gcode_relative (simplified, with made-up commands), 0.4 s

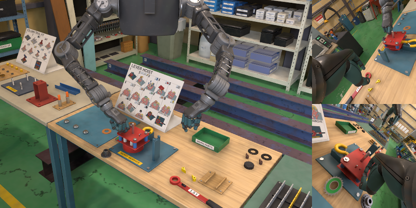R 497 -156 89, 0 0 -100, 50 87 0, 4, tips 18 34 106, 18 62 107, 7 43 67, -10 40 59. L 667 165 215, -1 0 -100, -32 95 1, 17, tips 15 -25 125, 15 -70 125, 6 -43 74, -10 -40 66. Base. Camera 1833 -68 947, -88 6 -46, 6 100 2

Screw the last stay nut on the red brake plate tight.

T1 G91 G1 X-0.9 Y-0.1 Z0.6 A0.1 B0.5 C-32.7 S0.0
T1 M100 (middle) 0.0 0.5 -1.9
T1 M100 (ring) 0.0 0.9 -0.8
